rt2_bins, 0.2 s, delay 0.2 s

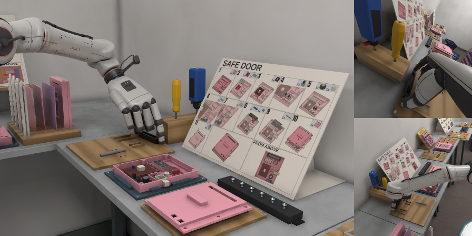R 627 -449 23, 15 -21 -97, -80 -60 1, 77, tips 21 -1 177, 21 133 178, 9 61 105, -14 58 93, -30 55 85. Base. Camera -509 -517 362, 97 -2 -25, -2 -100 1

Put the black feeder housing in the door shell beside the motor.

0 128 128 128 128 128 128 141 128 131 128 128 127 128 128 128 128 128 128 128 128 128 128 128 128 128
